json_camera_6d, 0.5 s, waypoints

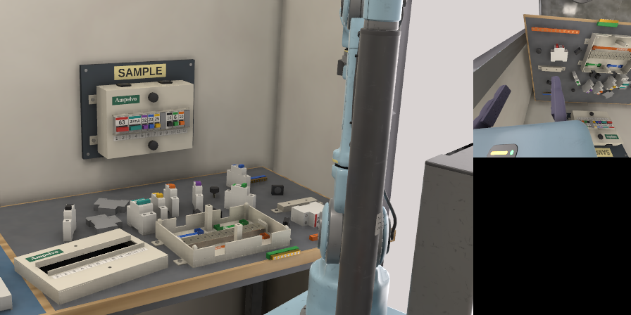R 269 -127 1546, -4 96 28, -66 19 -72, 72. Base. Camera 621, 4 -96 -28
{"arm": {"position": [0.269, -0.127, 1.546], "rotation": [0.746, 0.216, -0.630, -0.665, 0.188, -0.723], "gripper": 0.072}, "base": [0.000, 0.000, 0.000]}

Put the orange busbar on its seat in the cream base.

{"arm": {"position": [0.265, -0.025, 1.576], "rotation": [0.746, 0.216, -0.630, -0.665, 0.188, -0.723], "gripper": 0.072}, "base": [0.000, 0.000, 0.001]}
